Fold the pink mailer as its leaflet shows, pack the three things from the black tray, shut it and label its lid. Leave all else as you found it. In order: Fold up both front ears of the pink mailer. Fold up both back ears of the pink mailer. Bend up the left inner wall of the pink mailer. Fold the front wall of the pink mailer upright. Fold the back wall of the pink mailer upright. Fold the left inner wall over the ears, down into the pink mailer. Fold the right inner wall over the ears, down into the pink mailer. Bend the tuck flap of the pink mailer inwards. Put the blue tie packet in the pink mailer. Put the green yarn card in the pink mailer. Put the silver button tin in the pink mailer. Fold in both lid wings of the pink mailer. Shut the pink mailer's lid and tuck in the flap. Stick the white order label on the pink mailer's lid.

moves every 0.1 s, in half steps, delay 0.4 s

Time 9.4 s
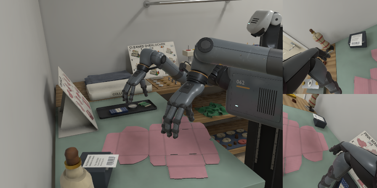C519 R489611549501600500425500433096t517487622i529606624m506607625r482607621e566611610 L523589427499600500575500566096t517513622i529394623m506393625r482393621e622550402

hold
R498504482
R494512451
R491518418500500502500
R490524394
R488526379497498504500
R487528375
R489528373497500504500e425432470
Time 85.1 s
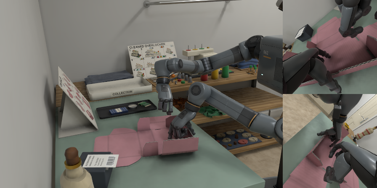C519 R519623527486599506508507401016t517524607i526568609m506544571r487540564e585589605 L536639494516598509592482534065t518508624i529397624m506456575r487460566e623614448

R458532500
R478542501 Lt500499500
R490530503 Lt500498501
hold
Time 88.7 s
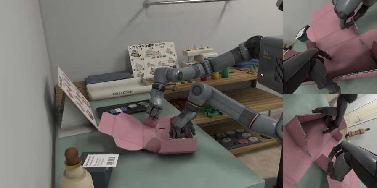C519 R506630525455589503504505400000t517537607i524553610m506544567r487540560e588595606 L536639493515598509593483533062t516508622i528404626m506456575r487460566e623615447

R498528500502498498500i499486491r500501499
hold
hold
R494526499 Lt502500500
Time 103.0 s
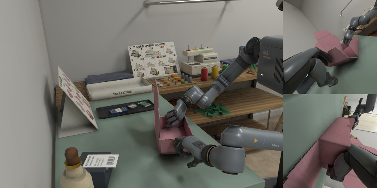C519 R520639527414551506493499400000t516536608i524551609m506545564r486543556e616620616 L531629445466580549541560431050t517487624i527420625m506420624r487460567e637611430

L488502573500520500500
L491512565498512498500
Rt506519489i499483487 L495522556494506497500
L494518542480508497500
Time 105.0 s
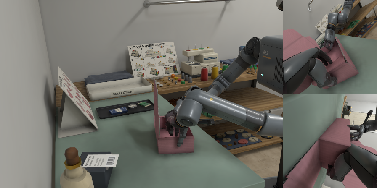C519 R520639527414551506493499400000t516537608i524551609m506545564r486543556e616620616 L528631477488598515514517402046t517485623i526426625m506420624r487460567e620604437

L499510496492506499500t501496499
L499506494504506501500t500495499m500503499
R496520503505500507500 L499502490514508500500t500495499i500503499m500503499
L500502488520510501500i500504499
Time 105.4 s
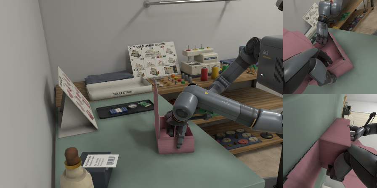C519 R520639527414551506493499400000t516537608i524551609m506545564r486543556e616620616 L528635476490599494511496401037t517479623i526426625m506425624r487460564e617601437

L498502488522508501500
L498502486522506501500m500502500
L498502486520504499500
L498504488518502498500m500502500
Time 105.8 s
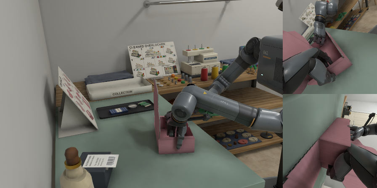C519 R520639527414551506493499400000t516537608i524551609m506545564r486543556e616620616 L528635475490599496506496400030t517475623i526428625m506428624r487460563e617600437

L497504490512500500500t500499500
hold
Lm500503500
Lt500499500
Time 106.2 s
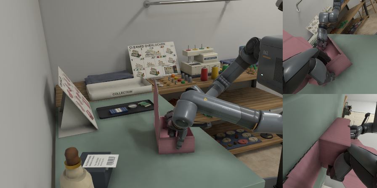C519 R520639527414551506493500400000t516537608i524551609m506545564r486543556e616620616 L528635474489599512500512401027t517472622i526428624m506429624r487459563e617601437

Li500504499
L497506494t500499500i500505500m500503499
Lt500499500
L497508492m500503499
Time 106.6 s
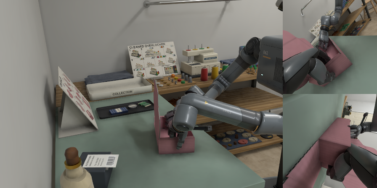C519 R520639527414551506493500400000t516537608i524551609m506545564r486543556e616620616 L528634474489598517500517402026t517471622i526428624m506429624r487459563e617601437

L497508490500500498500t500499500m500503499
L495512489501500492500t500499500
Rt507519488 L495516491500498488500i500505499
L493520493496498483500t500499500
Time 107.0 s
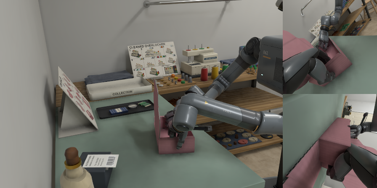C519 R520639527414551506493500400000t516537608i524551609m506545564r486543556e616620616 L529634474489598517500518402024t517470622i526429625m506430624r487459563e617601437

L493526493495498479500t500498500i500506499m500504499
L493530493489498478500
L493536493481498477500t500498500m500504499
L491540493477498479500t500497499i500505499m500504499r500500503
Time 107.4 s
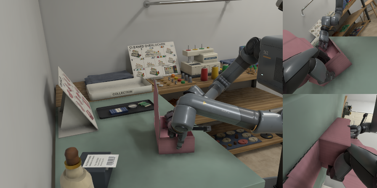C519 R520639527414551506493500400000t516537608i524551609m506545564r486543556e616620616 L528634473492598518500518402023t517469622i526430625m506430624r487459562e616600438

L493544493477500479500t500496499i500505499m500504499
L493546493480500483500t500495499i500505499m500504500r500501504
L495546491484498486500t500494499i500505499m500504500r500501505
L495544489490498487500t501492498i500505499m500504499
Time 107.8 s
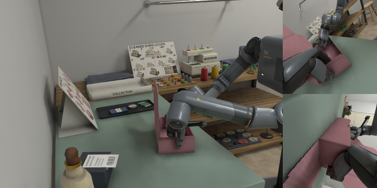C519 R520639527414551506493500400000t516537608i524551609m506545564r486543556e616620616 L528634474501600510501510400019t517468622i525432625m506432624r487459559e611596441

Lt501491498i500505499m500504499
Lt501489497i500505499m500504499r500501505
Lt501488497i500505499m500504499
Lt501487496i500505499m500504499
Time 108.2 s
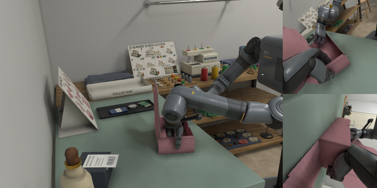C519 R520639527414551506493500400000t516537608i524551609m506545564r486543556e616620616 L528635474505600494501494400014t517467622i525437624m506436623r487458556e608594443

L495538489500496486500t501485496i500505499m500504499r500501504
L495538489498496484500t501484495i500506498m500504498
L495540489t501483494m500505498r500500503
Lt502482494r500500502
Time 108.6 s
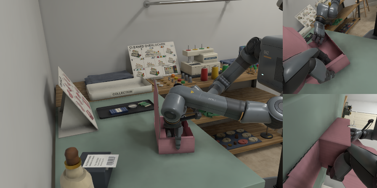C519 R520639527414551506493500400000t516537608i524551609m506545564r486543556e616620616 L528636474505600492500492400011t517467622i525440623m506440623r486458556e608594444

Lt502483495
Lt502484495m500502499r500500501
Lt502485495m500501500
L495538489i500502500
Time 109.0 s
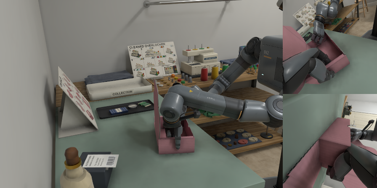C519 R520639527414551506493500400000t516537608i524551609m506545564r486543556e616620616 L528636474507599489499489401007t517466622i524443623m506443622r486457555e607593445

Rt505516491i499486490 L495538489505494491500t502482494i500503499m500502499
R494514499t502506497i500494497 L500532488512492502500t503476491i500506498m500505498r500500502
R492508499503500504500t500499500i500501500 L504526486518492513500t503475490i499507497m500505497e541530463
R492498501502500498500 L506520485522494517500t503474489
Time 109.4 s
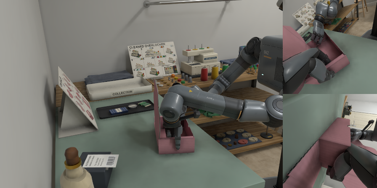C519 R520639527414551506493500400000t516537608i524551609m506545564r486543556e616620616 L528636474507599489499489401006t517467623i524444622m506444622r486457555e607593445

R494488501501500490500t500498500i500502500 L508514487524496519500t502474489m500505498
R494474499500500482500t500498500i500502500 L508512489518496513500t502474488i499507497
R494464499502500472500t501495500i501506500m500500501r500500501 Li499509496m500507496
R494458501501500464500t500490501i501512499m500499505r500499505 Lt503476489i499510496m500508495
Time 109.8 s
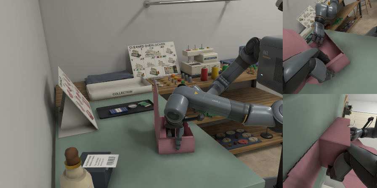C519 R519639527414551507492501400000t516536608i524552610m506545564r486543556e616620616 L528636474498600496501496400004t518466622i524445622m506445621r486456557e611596440

R496456503500502458500t501487500i502516499m500500506r500497506 L502514502t503476490m500509495
R498452514494506451500t501485500i502517499m500500506r500498507
R501450526489510446500t501487503i501515502m500500506r500499505
R509458550477516448500t500492502i501509502r500500504 L502514500500500498500
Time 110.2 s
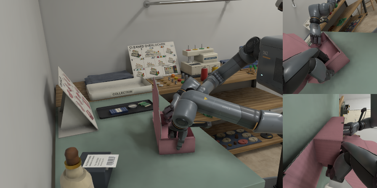C519 R519633527424565507493502400002t517532608i525557610m506545564r486542557e608613618 L528636472489599505502505400003t518463622i524443623m506443622r486456557e617600436

R516466573468526455500t500496501m500499503
R521474586463532461500t500499499
R519480587463534463500m500500501
R515502585471536464500
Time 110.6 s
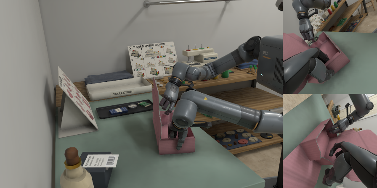C519 R520622531452588505489499401029t517515610i527577610m506544573r487540565e598601619 L528636472489599505502505400003t518463622i524443622m506443622r486456556e617600436

R508530578480538467500
R497558556495534475500
R488572531510526483500
R486566514513518490500
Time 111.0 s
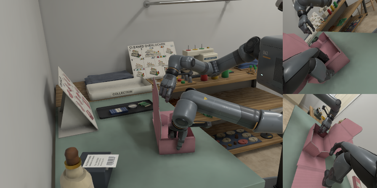C519 R526617549479597487462480410032t517513610i527579611m506544575r487540567e607600630 L528636472489599505502505400003t518463622i524443622m506444622r486456557e617600436

R489552509511512493500
R493530505506506497500
hold
hold
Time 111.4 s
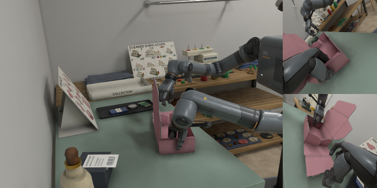C519 R526629560493599489440487421032t517513610i527579611m506544575r487540567e614603635 L528636472489599504502505400003t518463622i524443622m506444622r486456557e617600436

R498502498
hold
L501514504
L501514506
L501514506
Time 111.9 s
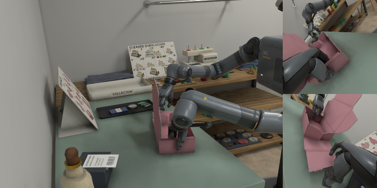C519 R525635561495600493436491423032t517513610i527579611m506544575r487540567e613604633 L528636472489599505502505400003t518463622i524443622m506444622r486456556e617600436

hold
hold
L501514506494500499500
L501514506486500498500
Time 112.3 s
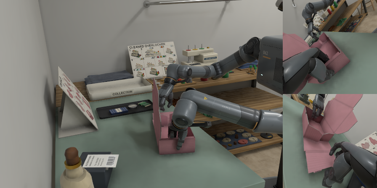C519 R525635561495600493437491423032t517513610i527579611m506544575r487540567e613604633 L528636473489599504502505400003t518464622i524444622m506444622r486456557e617600436

L501514504488498496500
hold
hold
R494532499502498500500
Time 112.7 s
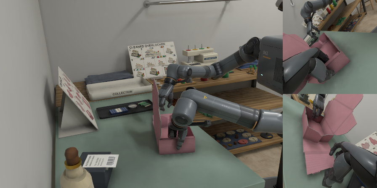C519 R525635560495600493437491423032t517513610i527579611m506544575r487540567e613604633 L528636473489599500502501400003t518464622i524444622m506444622r486456557e617600436

R488560498502496500500
R488562498500496500500
R490546499
R494526499500498500500 Lt504476489
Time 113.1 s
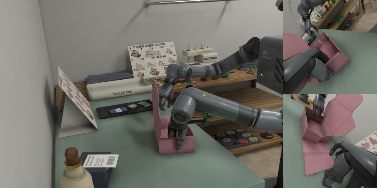C519 R525635561494600494437491423032t517513610i527579611m506544575r487540567e613604633 L528636473490599497502497400003t518464622i524444622m506444622r486457556e616599436

R498510500
hold
hold
R499506490t499499501
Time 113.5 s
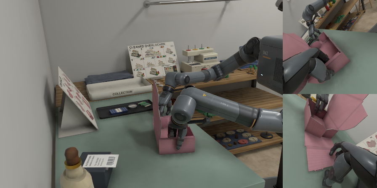C519 R523646560494600493439491422032t518514609i527579611m506544575r487540567e613607631 L528636473490599497502497400003t518464622i524444622m506444622r486457556e617599436

R499504480
R499504478t500499502
R500504482
hold
hold
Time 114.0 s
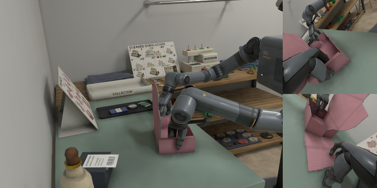C519 R523646560495600494439492421032t517514609i527579611m506544575r487540567e613607630 L528636473490599497502497400003t518464622i524444622m506444622r486457556e616599436

R499508492t503501500 L500514500
Rt504502500
hold
R501504492t505503500
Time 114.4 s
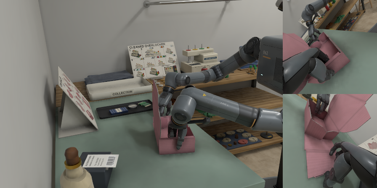C519 R523646557494600494439492421034t515511610i527579611m506544575r487540567e612607629 L528636473490599497502497400003t518464622i524444622m506444622r486457556e616599436

R501500492t505503500
R499496492t506503499
R499490490t506504499
R500480488
R502472486t505505498
R501468480
R502468472t505506497 L501514504
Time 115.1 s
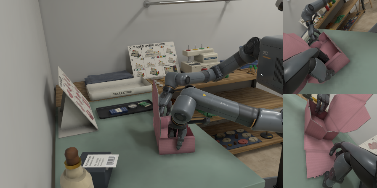C519 R523645557495600494439492421034t516511611i527579611m506544575r487540567e612607629 L528636473490599497502497400003t518464622i524444622m506444622r486457556e616599436

R501472464
R502474458498502500500
R503478450496508499500t506506498
R502484442496514499500
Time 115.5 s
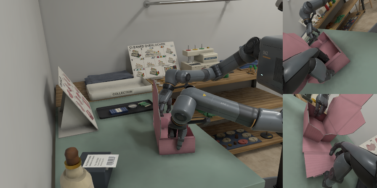C519 R523640556494600494439492421034t517511611i527579611m506544575r487540567e610606629 L528636473490599496502497400003t518464622i524444622m506444621r486457556e617599436

R499494435498516500500
R498504437500518500500
R497498459t501501501
Rt500501501
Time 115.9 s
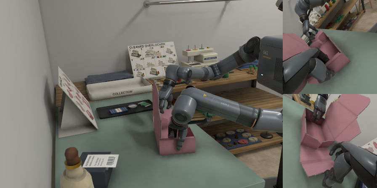C519 R523633550494600494438492422032t517513608i527579611m506544575r487540567e607605626 L529636472490599496503497400003t518465622i524445622m506445621r486457557e617599436

R498500498498502500500 L499514506
R500502500t499501501
Rt499500501
R498498500t499499500i500497498
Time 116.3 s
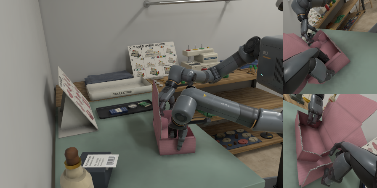C519 R523632538494600495430492429030t521515608i527579611m506544575r487540567e603607619 L529636472490599497503497400003t518464622i524445622m506445621r486457557e617599436

R498476502500498502500t498499500i499492498
R499454508496494503500i499494500
R500460528487482510500t500505499i500498500m500500499r500500499 L499514504
R503480553477468519500t501513498i499494498m500500497r500500497
